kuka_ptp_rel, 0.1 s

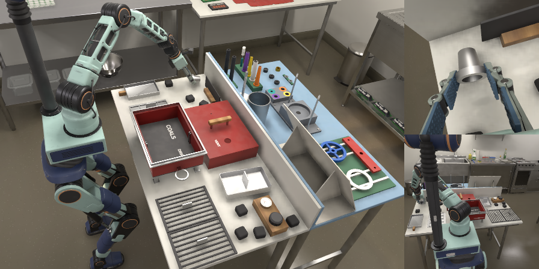R joints -45 51 -13 85 -22 24 60, 627 337 848, 50 -2 -87, -3 -100 0, 49. Torso joints 337. Base. Camera 54 -1099 1940, 30 65 -70, 93 -37 6

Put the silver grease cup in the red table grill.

PTP_REL {A1 3.94, A2 -1.59, A3 4.02, A4 -1.65, A5 3.37, A6 4.70, A7 -2.43}
GRIP(39.5)
